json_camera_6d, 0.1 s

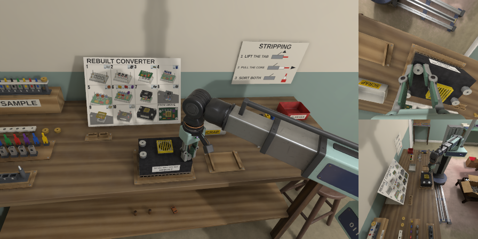R 33 126 858, -9 76 64, -85 28 -45, 23. Base. Camera 753, 9 -76 -64
{"arm": {"position": [0.033, 0.126, 0.858], "rotation": [0.527, 0.583, -0.619, -0.845, 0.284, -0.452], "gripper": 0.023}, "base": [0.000, 0.000, 0.000]}

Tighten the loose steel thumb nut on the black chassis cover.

{"arm": {"position": [0.032, 0.125, 0.858], "rotation": [-0.156, 0.624, -0.765, -0.984, -0.169, 0.063], "gripper": 0.000}, "base": [0.000, 0.000, 0.000]}
